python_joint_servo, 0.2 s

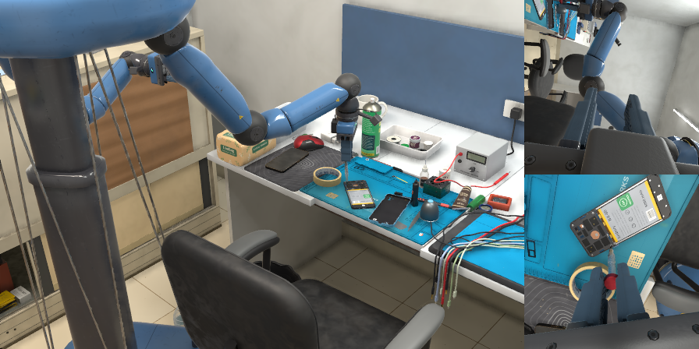R joints 52 28 79 0 -106 -138, 394 -625 876, 0 0 -100, -100 7 0, 16. L joints -14 22 87 92 -96 19, 472 -111 1097, -35 -94 -1, -1 0 100, 35. Torso joints 686. Base. Camera -1325 -737 1774, 85 19 -49, 19 -98 -4
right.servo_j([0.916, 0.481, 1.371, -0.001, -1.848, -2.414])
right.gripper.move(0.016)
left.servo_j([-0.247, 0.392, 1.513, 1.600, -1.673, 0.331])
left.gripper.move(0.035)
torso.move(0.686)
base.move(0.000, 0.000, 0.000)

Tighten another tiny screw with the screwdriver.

right.servo_j([0.913, 0.480, 1.361, -0.003, -1.838, -1.948])
right.gripper.move(0.000)
left.servo_j([-0.249, 0.394, 1.511, 1.599, -1.672, 0.331])
